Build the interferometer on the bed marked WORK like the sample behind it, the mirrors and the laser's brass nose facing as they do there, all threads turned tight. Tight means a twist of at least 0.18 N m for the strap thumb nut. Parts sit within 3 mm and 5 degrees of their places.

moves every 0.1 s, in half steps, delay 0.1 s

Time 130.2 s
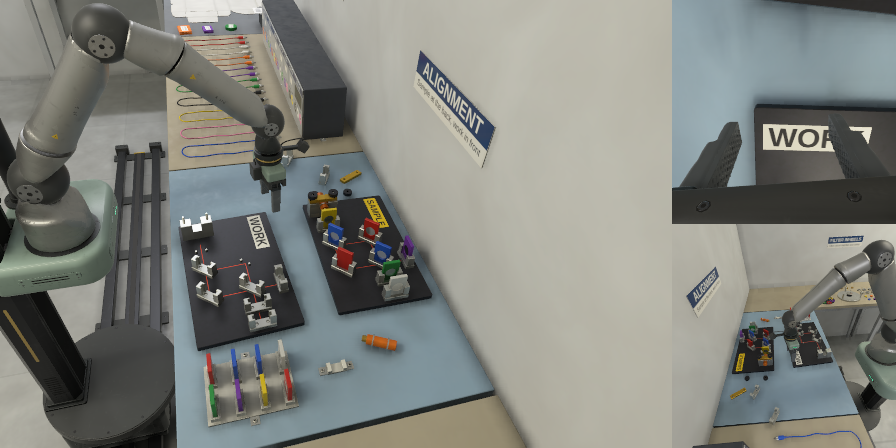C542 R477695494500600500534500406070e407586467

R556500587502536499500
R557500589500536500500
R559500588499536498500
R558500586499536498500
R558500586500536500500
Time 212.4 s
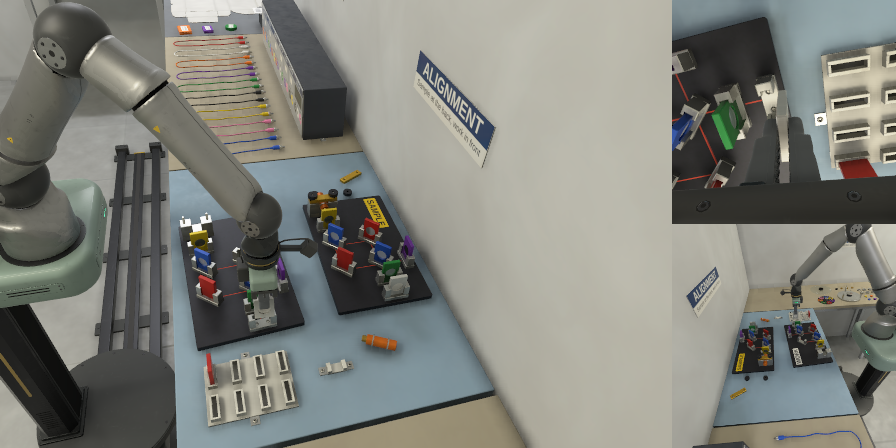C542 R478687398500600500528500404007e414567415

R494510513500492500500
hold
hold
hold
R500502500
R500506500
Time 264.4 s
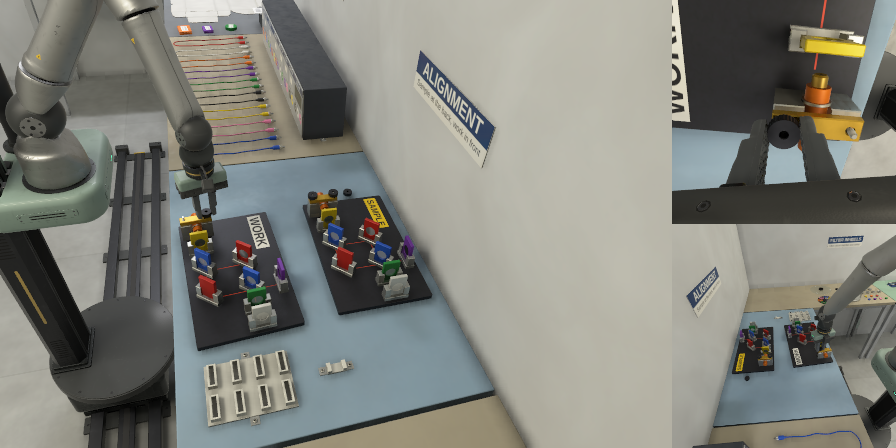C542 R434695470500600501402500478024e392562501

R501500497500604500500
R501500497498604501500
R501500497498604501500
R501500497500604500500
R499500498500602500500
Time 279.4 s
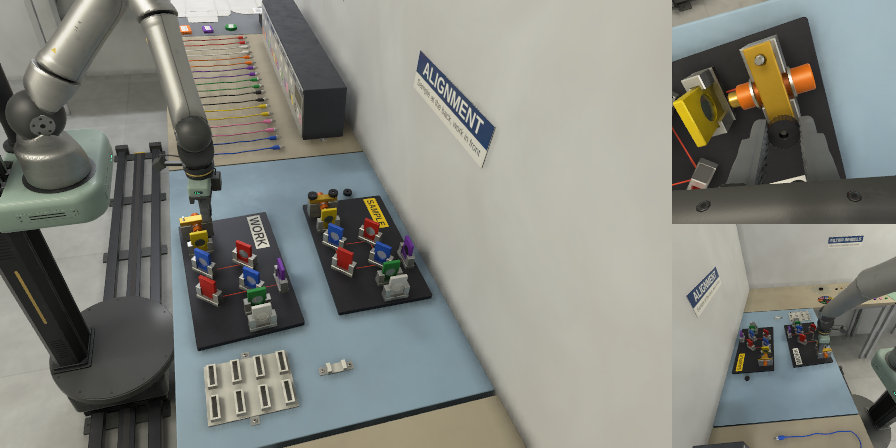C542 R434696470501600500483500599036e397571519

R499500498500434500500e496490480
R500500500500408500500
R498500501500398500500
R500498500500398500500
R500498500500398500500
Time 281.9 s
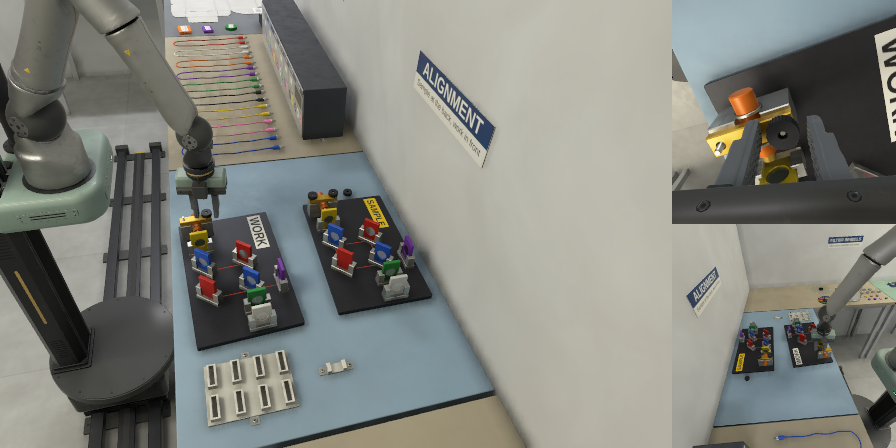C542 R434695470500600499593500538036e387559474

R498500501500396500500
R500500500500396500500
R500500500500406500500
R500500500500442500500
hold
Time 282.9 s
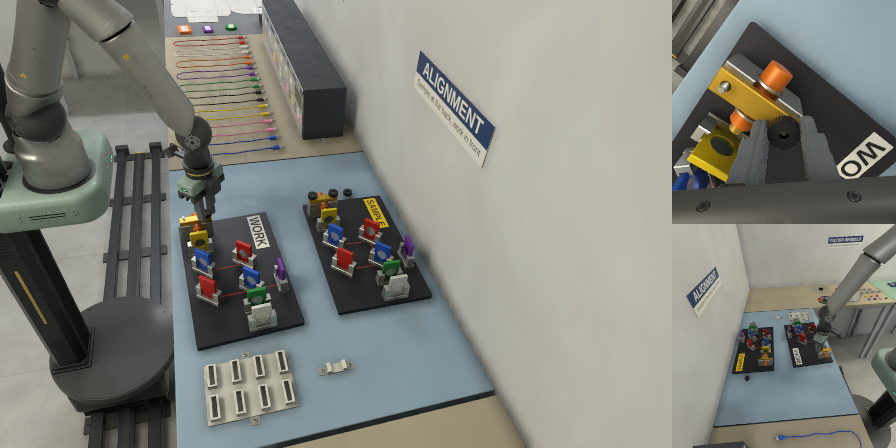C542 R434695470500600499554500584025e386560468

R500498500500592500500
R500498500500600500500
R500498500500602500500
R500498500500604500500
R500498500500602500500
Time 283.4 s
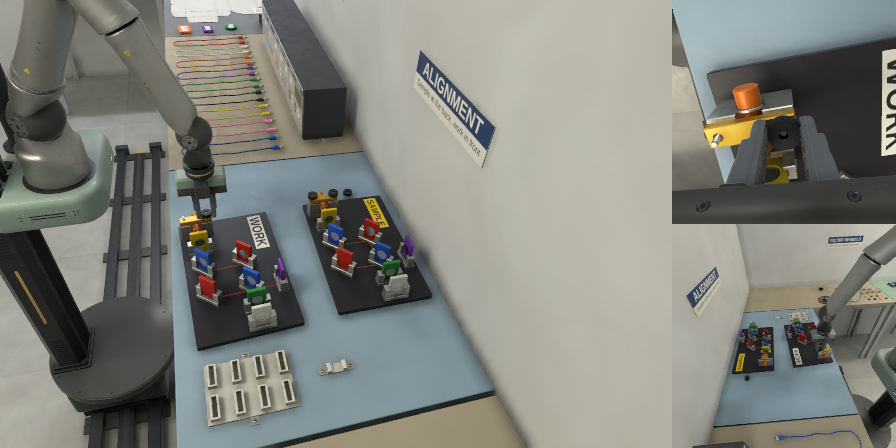C542 R434695470500600500600500504025e387559475

R500498500500602500500
R502498499500602500500
R502498499500602500500
R502498499500602500500e508500537
R502498499500602500500
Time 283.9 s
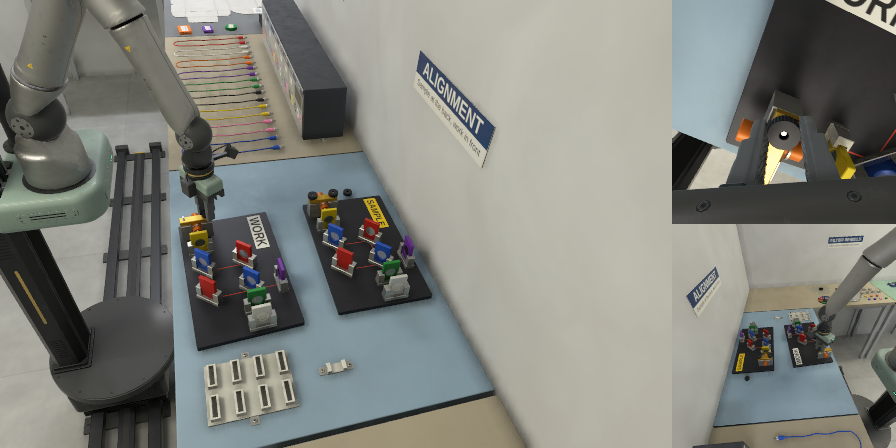C542 R434695470500600500559500419025e389559483

R502498499500602500500
R502498499500602500500
R502498499500602500500
R502498499500602500500
R502498499500602500500
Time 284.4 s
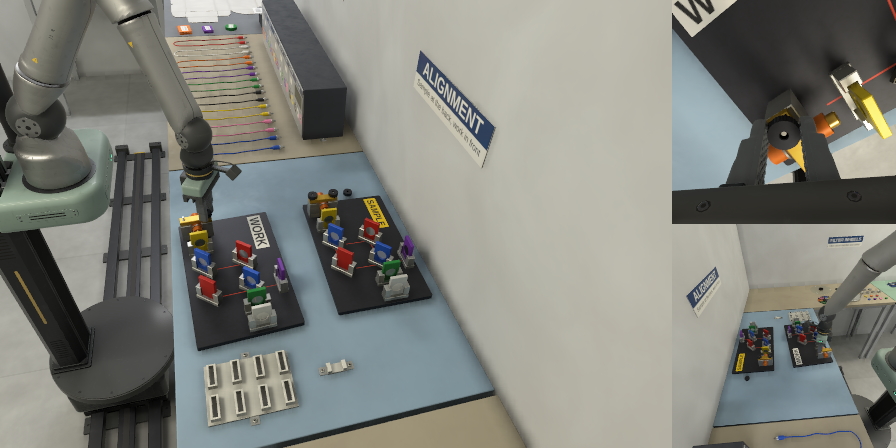C542 R434695470500600500464500407025e391560492

R502498499500602500500
R502498499500602500500
R502498499500604500500
R502498499500602500500
R502498499500602500500
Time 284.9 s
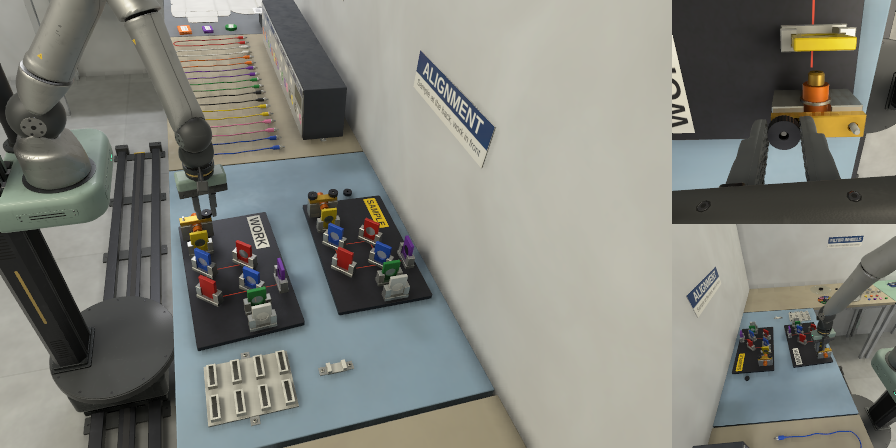C542 R434695470500600501402500479025e393562501

R502498499500602500500
R502498499500602500500
R502498499500602500500
R502498499500604500500e508522550
R502500499500600500500
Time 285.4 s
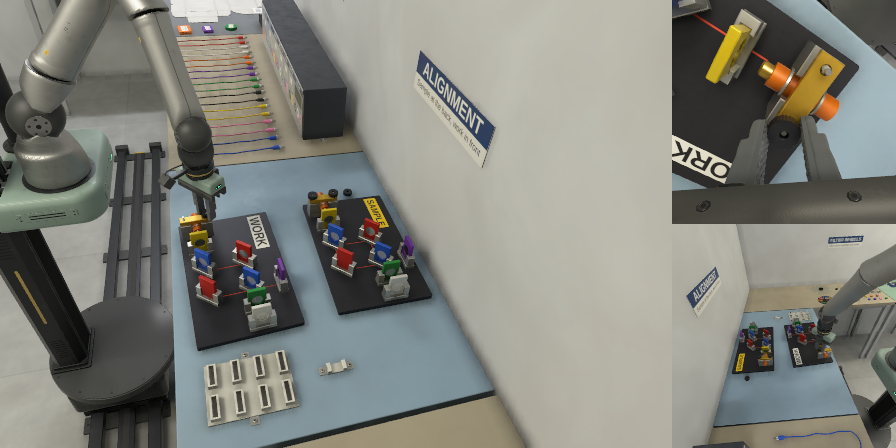C542 R434695470501600500436500577026e395567512

R502500499500582500495
R499500498500562500500
R499502498498544501500
R499502498498528501500
R500502500500522500500
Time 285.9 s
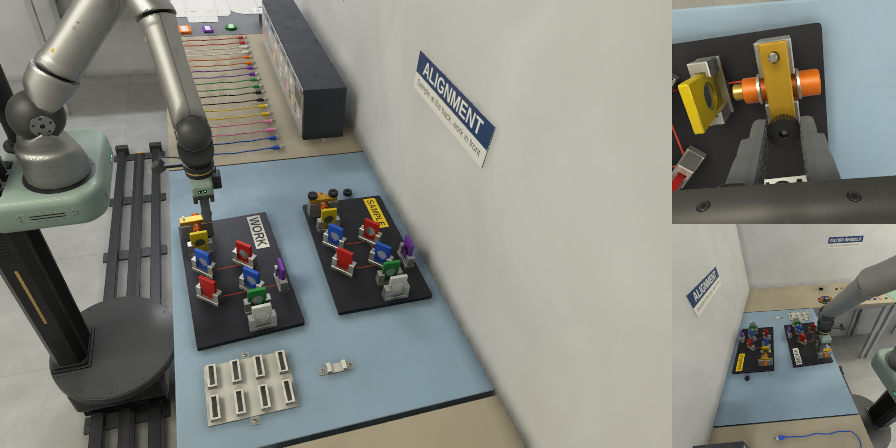C542 R434695470500600500475500597025e396570519

R502502499500518500500
R502502499500512500500
R500502500500504500500
hold
hold
R500502500500500500513
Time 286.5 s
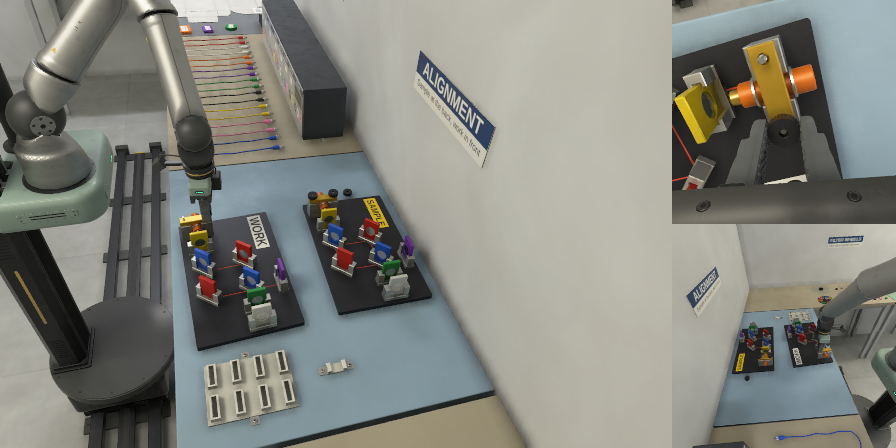C542 R434695470501600500484500599025e397571520

hold
hold
hold
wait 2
R500500500500484500497
R500500500500466500497
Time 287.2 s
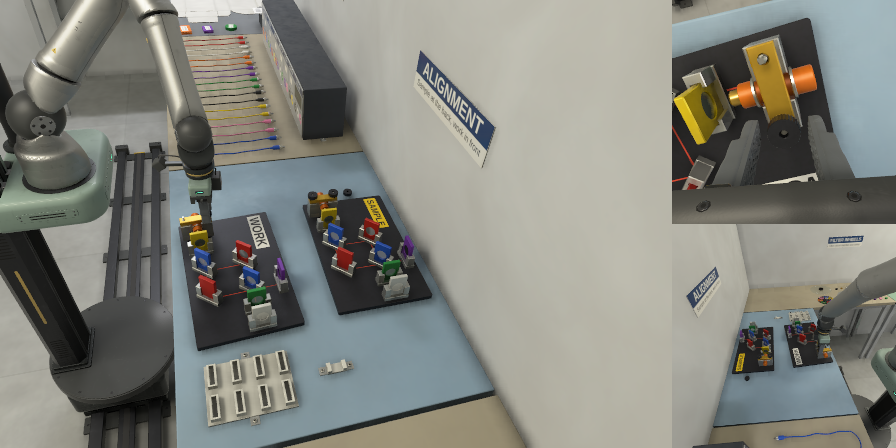C542 R434695470501600500479500598036e397571519

R500498500500450500500
R500498500500444500500
R500500500500462500500
hold
hold
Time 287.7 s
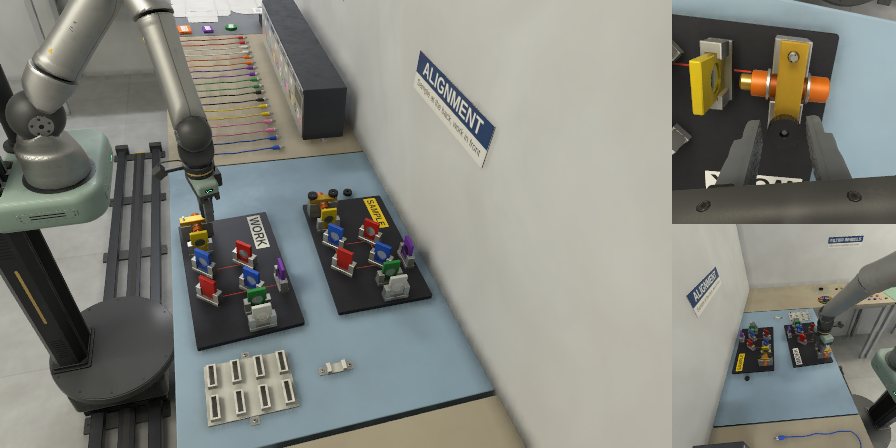C542 R434695470500600500447500584035e396568515

R500500500500500500486
hold
hold
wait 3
R499500498500504500500
R499500498500524500500
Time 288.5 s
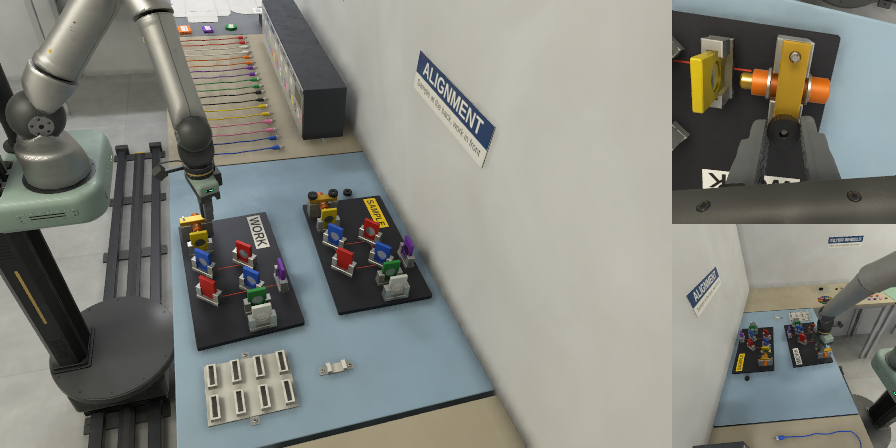C542 R434695470500600500447500585025e396568515

R499500498500544500500
R502500499500540500500
R502500499500528500500
R500500500498522501500
R500500500500518500500
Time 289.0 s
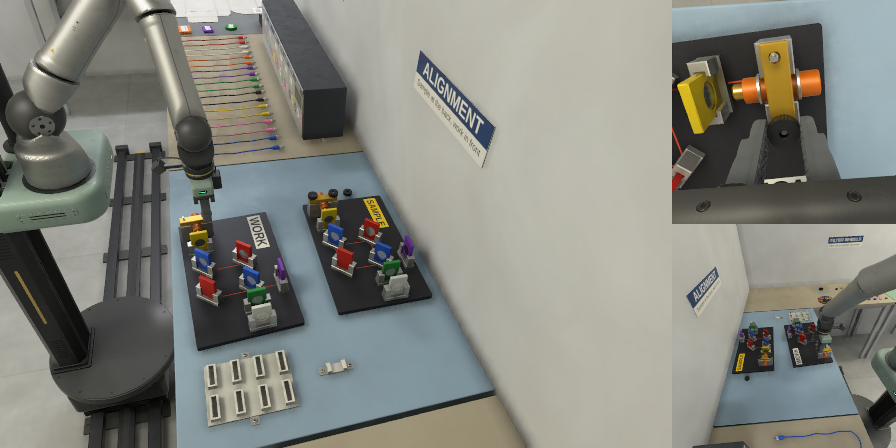C542 R434695470500600500474500596025e396570519

R502500499500512500500
hold
hold
R502500499499500498513
hold
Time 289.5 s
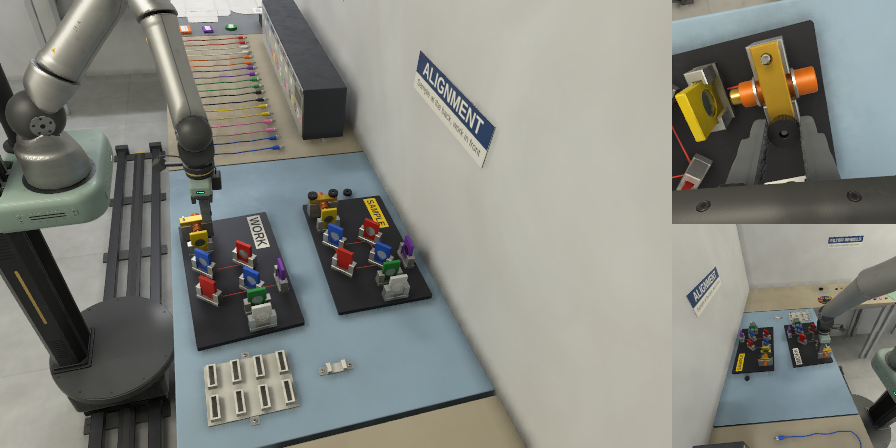C542 R434695470500600500480500598025e396571519

R500500500500500500500
hold
hold
hold
R508478504
R519460513500494500500
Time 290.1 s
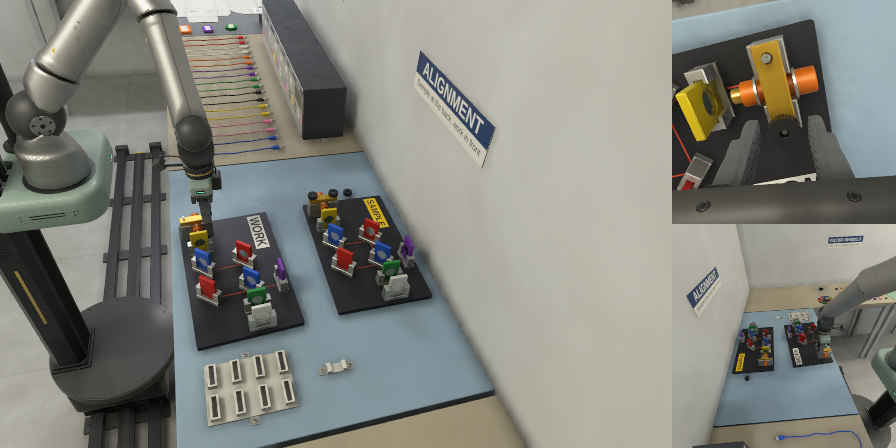C542 R435693470500600500480500598038e395570520

R545468528499476503500
R568488541497460505500
R576500547498448507500
R574506546498442507500e528534520
R572508542496442506500e530534520
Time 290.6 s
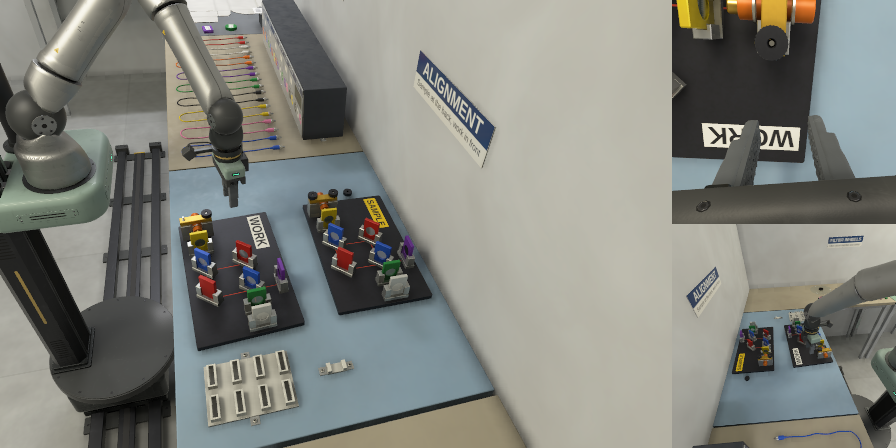C542 R454690482496600497439500580038e398575525

R573508544495442504500e528532514
R572508542497442503500e526532510
R572508542495442504500
R575508543494442502500
R573508544494442502500
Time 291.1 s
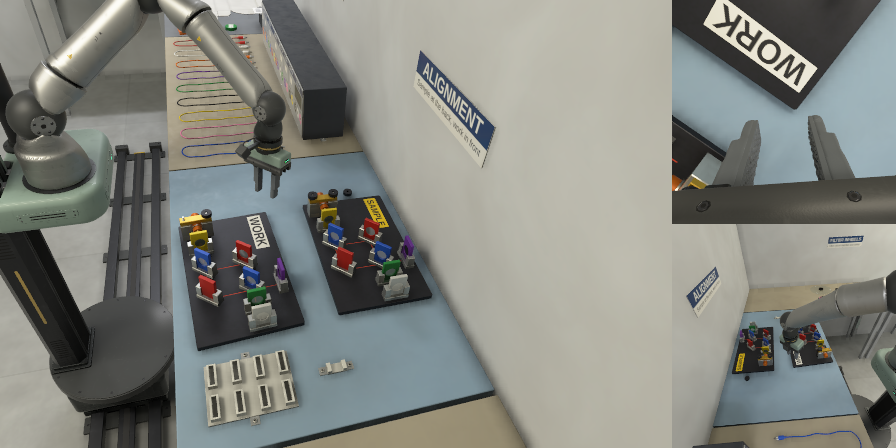C542 R473692492495599490408500540038e406584529

R574508541494442502500
R575508543494442500500
R574508541493442498500
R577508542493442498500
R577508542493442498500
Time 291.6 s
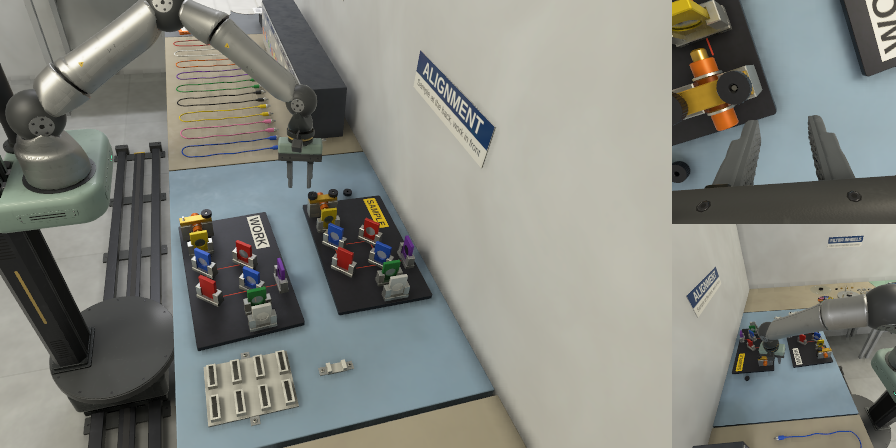C542 R494694504503598482401500484038e413595529

R577508542495442497500
R576508545495442497500
R577512544494444496500
R578520546496446495500
R572528542496452495500
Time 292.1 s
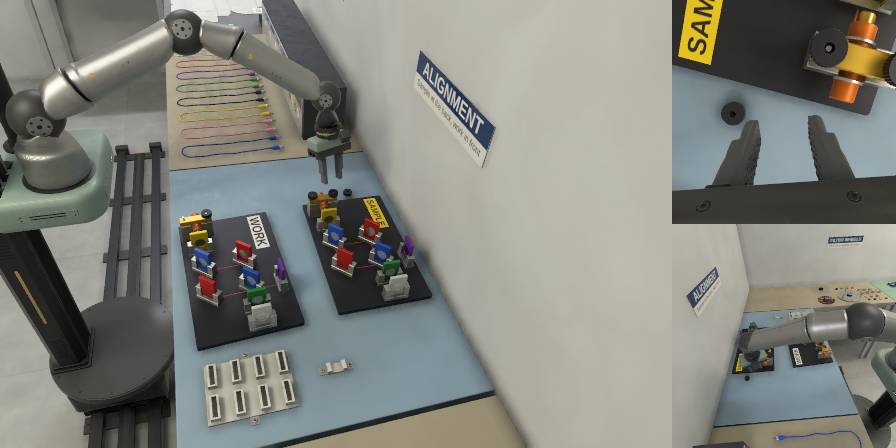C542 R516697517515597482425499434038e422608526

R552534531499470496500
R531536519499488498500
R513522508
R503508501
R500500500501500497500
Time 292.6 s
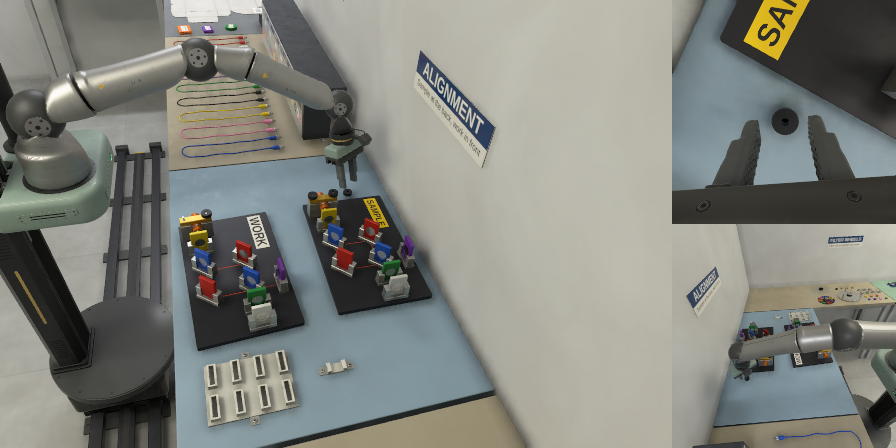C542 R524704521519597483435500424038e427619524

hold
R500500500500500500500
hold
R499502498
R500516500
R500530500
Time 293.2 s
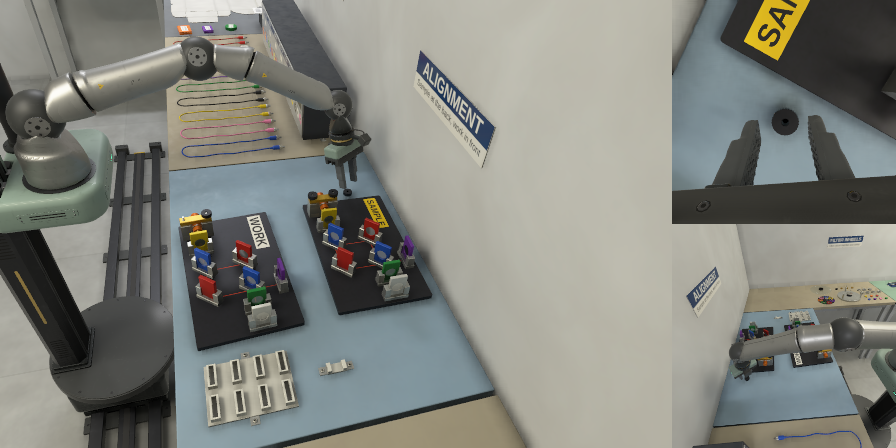C542 R524706521520597483435500424038e427620524

R500534500
R500530500
R500526500
R500516500
R500506500
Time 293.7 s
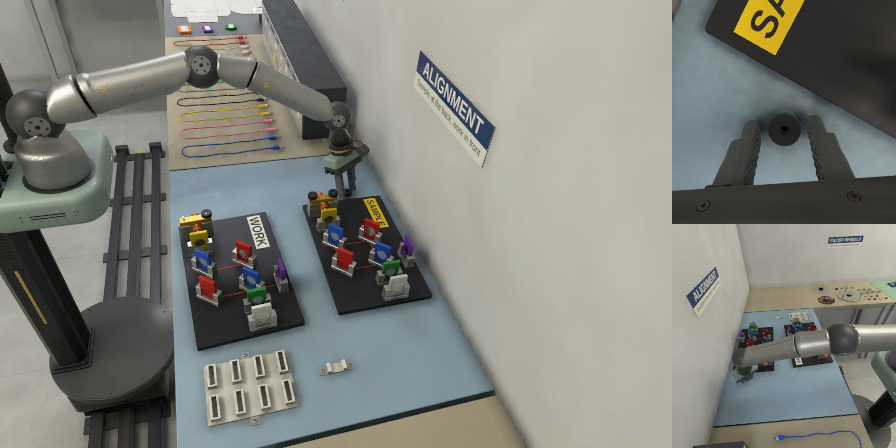C542 R524713521520597483435500424038e428624524

hold
hold
R500502500500500500462
hold
hold
hold
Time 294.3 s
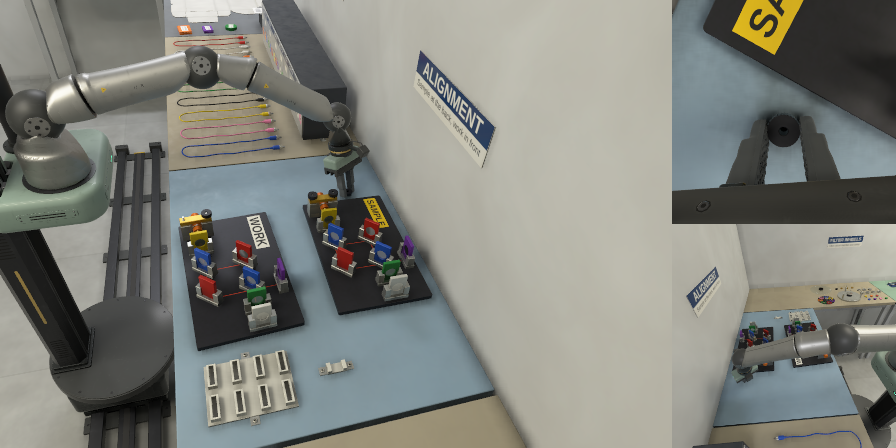C542 R524713521520597483435500424024e428624524

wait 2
R497474497500496500500
R489446493500490500500
R469428481500474500500
R446430469500454500500e456376493
R426438461500442500500e449368472
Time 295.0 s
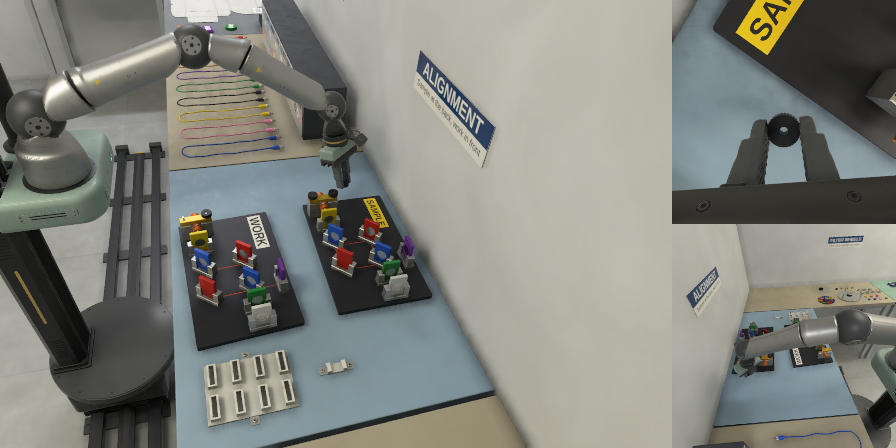C542 R515697516524596489458501409024e421604524

R416456456501438502500
R412470449499438503500
R409478447499436503500
R406484451501436502500
R406488449501436502500
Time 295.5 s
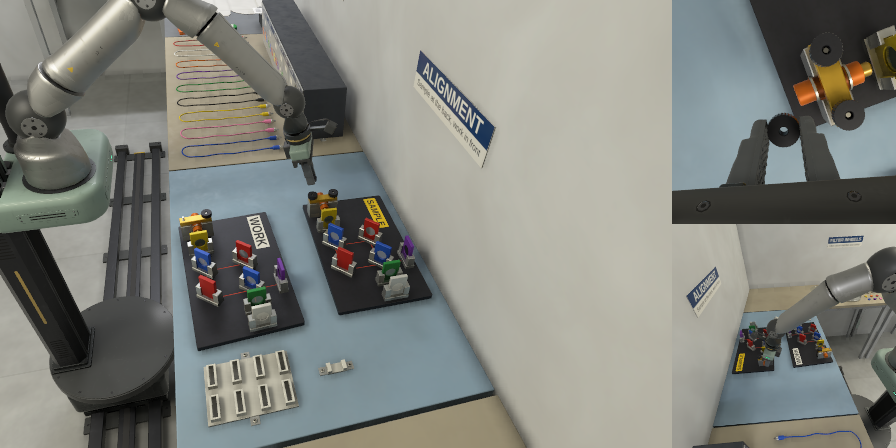C542 R492690504526596503511500401024e408575503

R406490449501436502500
R406492449501436502500
R405494447500436500500
R405494447500436500500
R405492447501436502500
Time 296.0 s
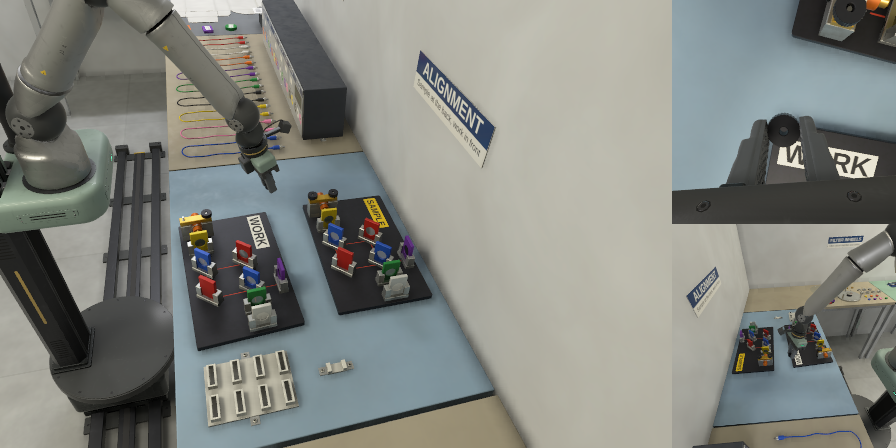C542 R463688488519596518571499430024e394563478

R405492447501436502500
R405494447501436502500
R403494447499434503500
R402494445500434500500
R404498445500438500500
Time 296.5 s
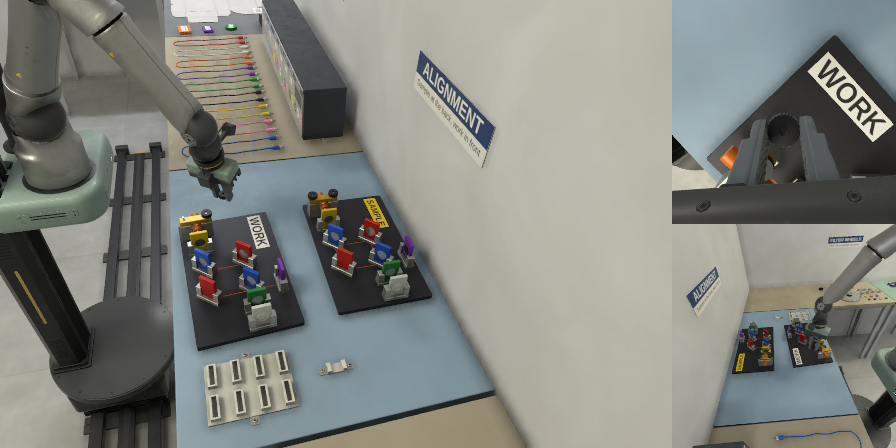C542 R436686473505597526599499485024e379558463

R414506450501450502500
R428516458501464502500
R450524470500480500500
R474528483
R490520495
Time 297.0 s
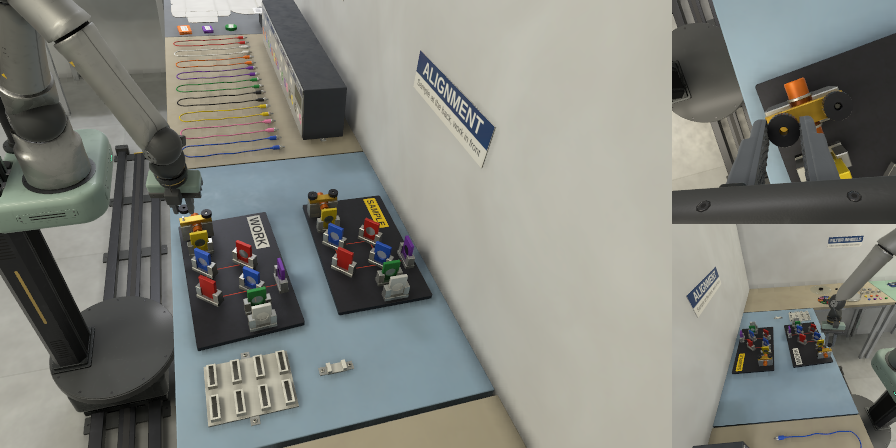C542 R421691465498596526600500508024e374558457

R497506499498500501500
hold
hold
hold
R500504500
R500508500
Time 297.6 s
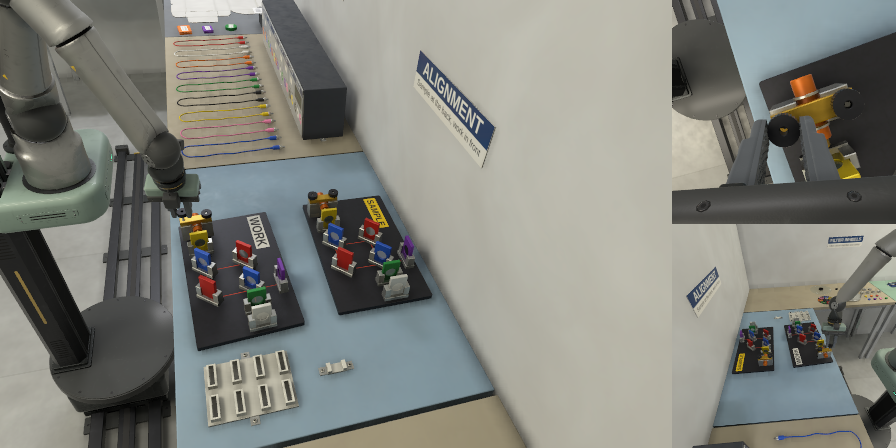C542 R421691465498597526600500508024e375558456

R502510499
R502510499
R500510500
R500512500
hold
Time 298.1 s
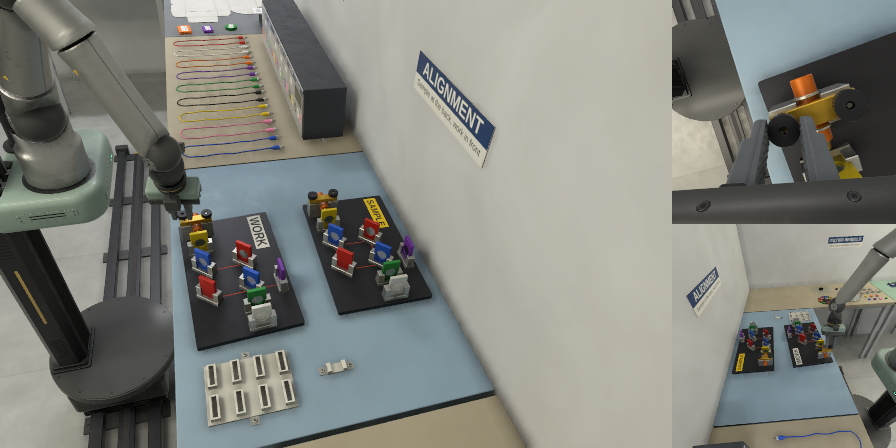C542 R421694465498597526600500508024e376560455

R500500500
hold
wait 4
R502500499500500500512
hold
hold
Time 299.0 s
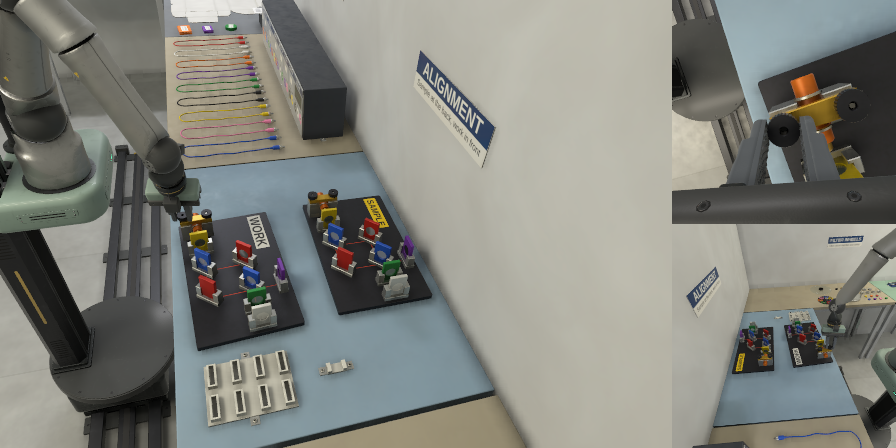C542 R421694465498597526600500508036e376560455

hold
hold
R500500500489500499500
R498500501474500498500
R499500503468500498500
R500500500468500498500
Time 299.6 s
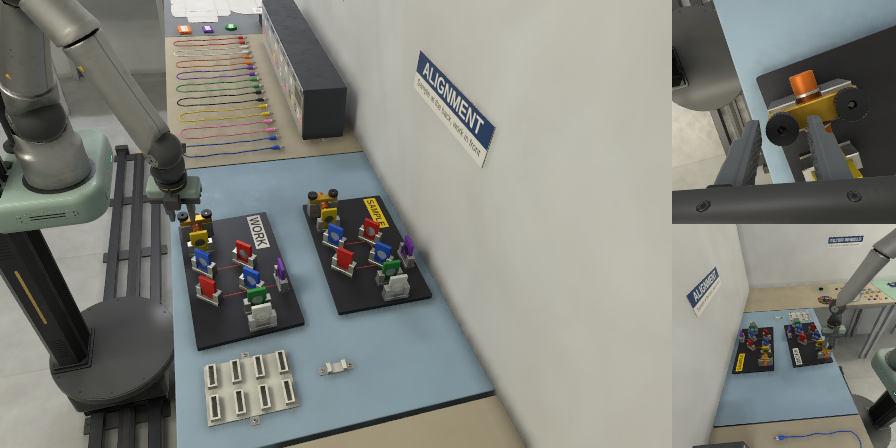C542 R421694465499599510600500508036e378557464

R502500499476500497500
hold
hold
R499500498500484500500
R500500500500466500500
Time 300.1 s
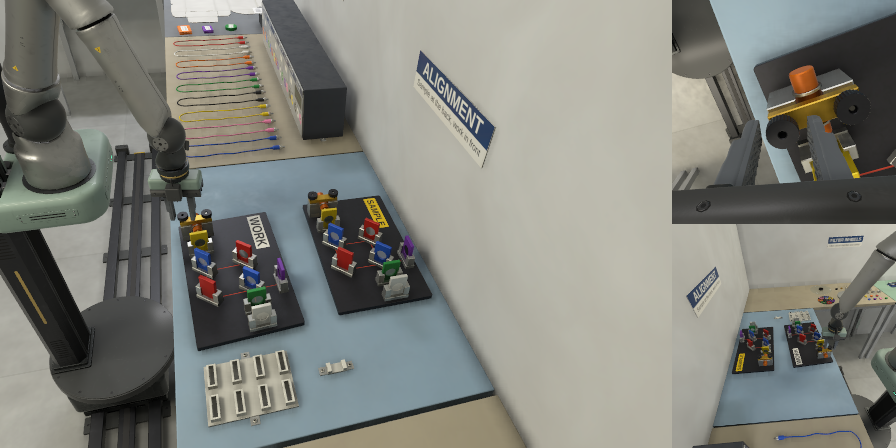C542 R421694465500600500600500510036e378556471

R500500500500452500500
R500500500500444500500
R498500501500440500500
R500500500500442500500
R500500500500464500500
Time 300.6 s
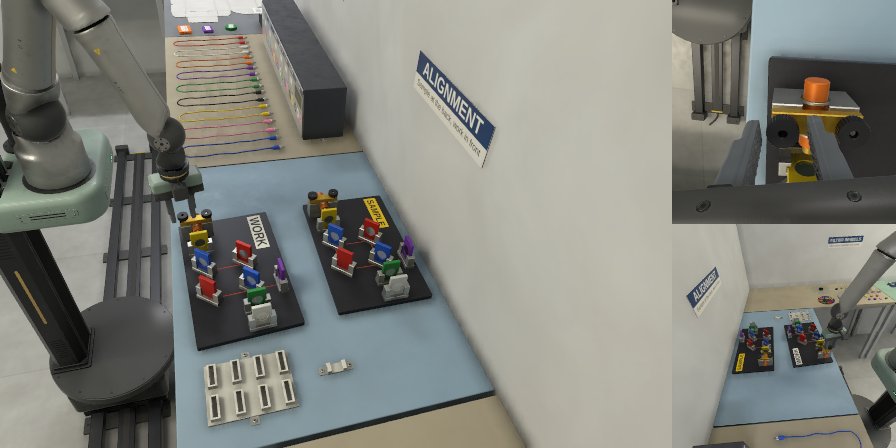C542 R421694465500600500579500561036e377556467

hold
hold
hold
R500500500500520500464
R500500500500544500500
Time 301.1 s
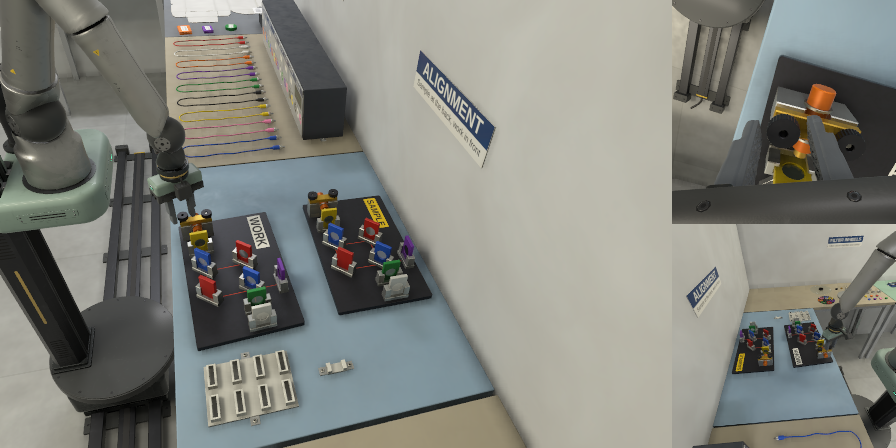C542 R421694465500600500580500560028e377556467

R500500500500570500500
R500500500500592500500
R501500502500602500500
R501500502500604500500
R503500501500604500500
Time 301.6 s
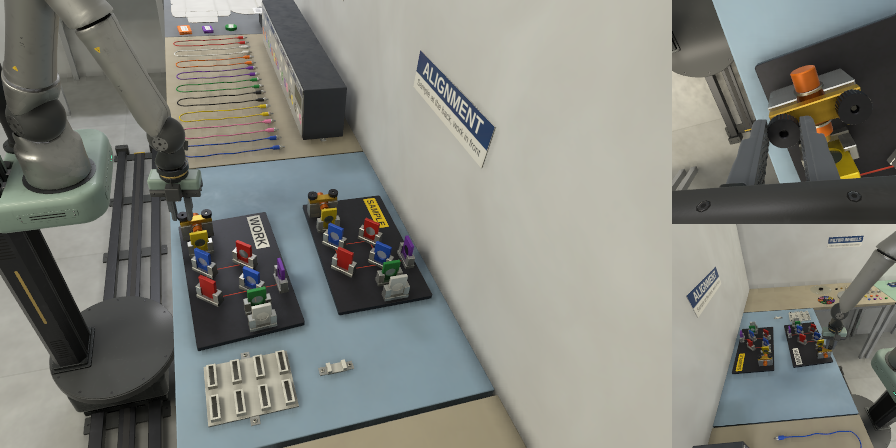C542 R421694465500600500599500489024e379556473

R503500501500602500500
R503500501500602500500
R503500501500602500500
R503500501500602500500
R503500501500598500500
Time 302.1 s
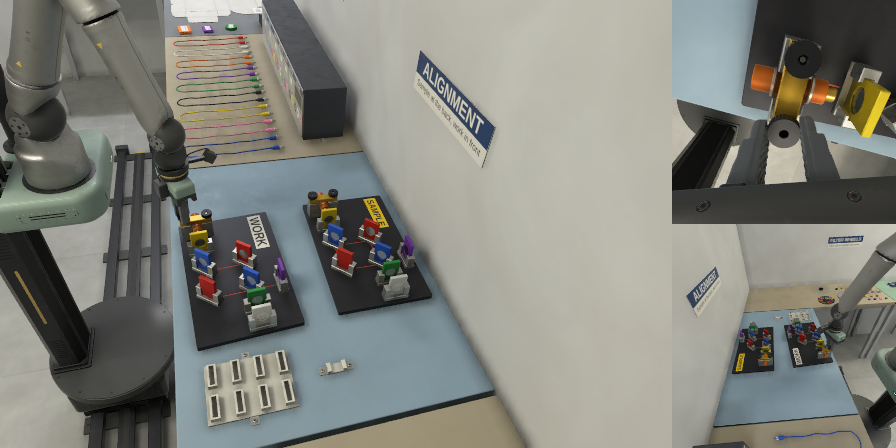C542 R421694465500600500536500407024e381556480

R503500501500574500500
R502500499500548500500
R502500499500536500500
R502500499500534500500
R502500499500534500500
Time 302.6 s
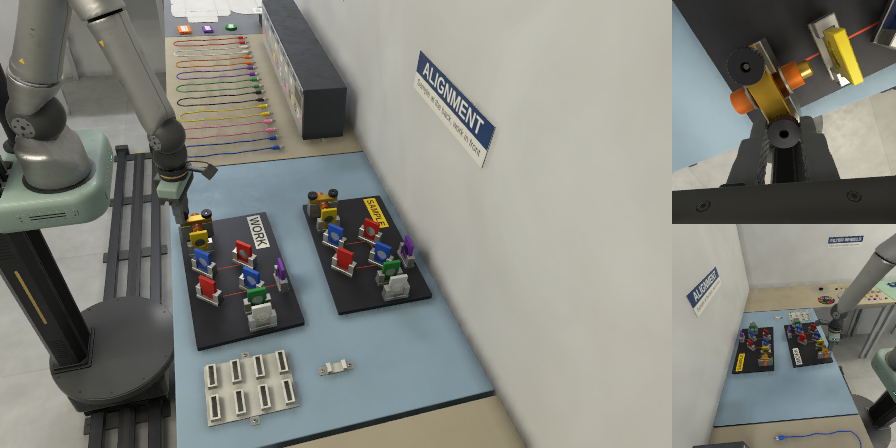C542 R421694465499600500485500401024e382556483

R502500499500538500500
R502500499500562500500
R502500499500590500500
R502500499500602500500
R502500499500602500500
